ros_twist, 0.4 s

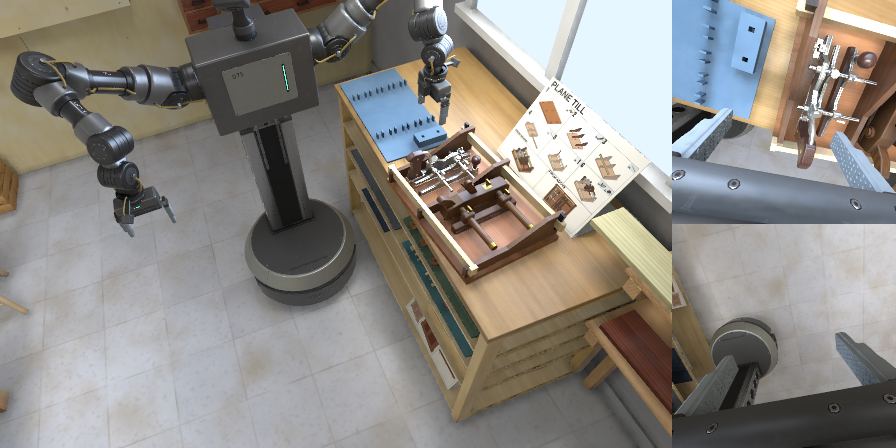R 419 -437 214, 0 0 -100, 0 -100 0, 110. L 364 474 243, 0 -1 -100, 100 8 0, 110. Base. Camera 1394 -148 1216, -60 15 -79, 36 93 -9

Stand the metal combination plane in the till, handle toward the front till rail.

right_twist: {linear: {x: 0.000, y: 0.000, z: 0.000}, angular: {x: 0.00, y: 0.00, z: 0.00}}
right_gripper: {position: 0.110}
left_twist: {linear: {x: -0.073, y: 0.017, z: 0.021}, angular: {x: 0.00, y: 0.00, z: 0.00}}
left_gripper: {position: 0.110}
cmd_vel: {linear: {x: 0.000, y: 0.000}, angular: {z: 0.000}}
